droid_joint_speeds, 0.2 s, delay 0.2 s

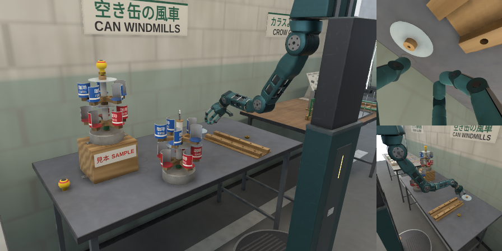R joints 2 23 70 -24 -45 -99, 664 -7 106, 52 30 -80, -51 86 0, 31, tips 0 -54 152, 8 5 153, -8 5 152. Torso joints 716. Base. Camera -626 1093 643, 77 -56 -32, -58 -81 2

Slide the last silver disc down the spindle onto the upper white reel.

[0.00, 0.01, -0.03, 0.00, 0.01, 0.01, 0.80, 0.000, 0.000, 0.000, 0.000, 0.000, 0.000, 0.000, 0.000, 0.000, 0.000, 0.224, 0.000, 0.00]
